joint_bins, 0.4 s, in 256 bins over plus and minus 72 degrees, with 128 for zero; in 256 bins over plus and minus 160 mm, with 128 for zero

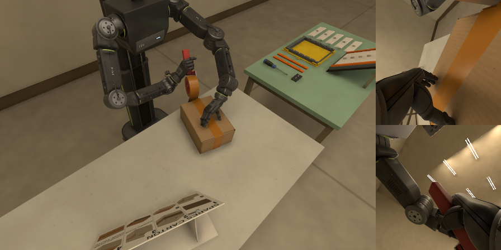R joints 38 30 -90 110 57 51 -6, 345 105 244, 25 97 8, 21 -13 97, 0, tips 19 54 88, 13 57 106, 5 25 73, -7 21 71, -16 23 68. L joints 75 8 -90 49 119 -50 -98, 618 -62 113, 38 -19 -90, 40 92 -2, 81, tips 11 8 102, 18 -90 104, 4 -88 106, -10 -88 102, -24 -87 86. Torso joints 776. Base. Camera 955 -636 893, -40 48 -78, 73 68 4

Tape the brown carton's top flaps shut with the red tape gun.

124 128 133 135 138 124 125 0 128 128 128 128 128 128 128 128 128 128 128 128 128 128 128 132 131 128 135 127 127 134 255 127 129 127 128 128 128 128 127 127 128 126 128 128 127 127 128 128 128 128
